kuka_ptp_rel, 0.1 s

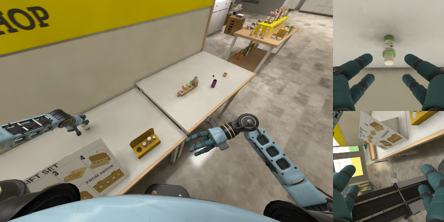R joints 0 44 -15 120 -73 86 -75, 294 -92 1086, -33 85 -41, 15 -38 -91, 99, tips 19 -58 131, 19 58 131, -19 58 131, -19 -58 131. L joints 57 80 -94 82 53 -37 -18, 460 591 920, 36 34 -87, -68 74 0, 47, tips 18 32 131, 19 -32 131, -19 -31 131, -19 31 131. Torso joints 849. Base. Camera 127 6 1542, 61 4 -79, 7 -100 0

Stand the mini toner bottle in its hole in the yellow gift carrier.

R: PTP_REL {A1 0.05, A2 -0.02, A3 -0.03, A4 -0.03, A5 -0.01, A6 0.01, A7 0.03}
R: GRIP(99.8)
L: PTP_REL {A1 -0.57, A2 -1.65, A3 -0.25, A4 -2.67, A5 0.57, A6 1.25, A7 -0.55}
L: GRIP(47.1)
L: SET_middle({middle_x 0.0, middle_y 1.9, middle_z 0.2})
